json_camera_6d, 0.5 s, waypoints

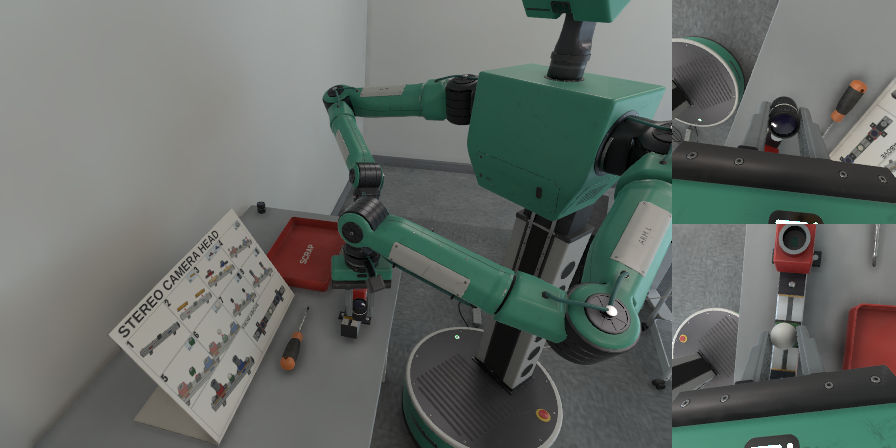R 82 78 1043, 1 99 10, -100 1 0, 28. L 48 172 774, 0 84 53, -100 1 -1, 30. Base. Camera 744, -1 -84 -54
{"right": {"position": [0.082, 0.078, 1.043], "rotation": [0.004, 0.105, -0.994, -1.000, 0.007, -0.003], "gripper": 0.028}, "left": {"position": [0.048, 0.172, 0.774], "rotation": [0.015, 0.535, -0.845, -1.000, 0.008, -0.013], "gripper": 0.030}, "base": [0.000, 0.000, 0.000]}

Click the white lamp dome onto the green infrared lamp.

{"right": {"position": [0.081, 0.087, 1.048], "rotation": [0.002, 0.113, -0.994, -1.000, 0.009, -0.001], "gripper": 0.018}, "left": {"position": [0.048, 0.172, 0.774], "rotation": [0.015, 0.535, -0.845, -1.000, 0.008, -0.013], "gripper": 0.020}, "base": [0.000, 0.000, 0.000]}
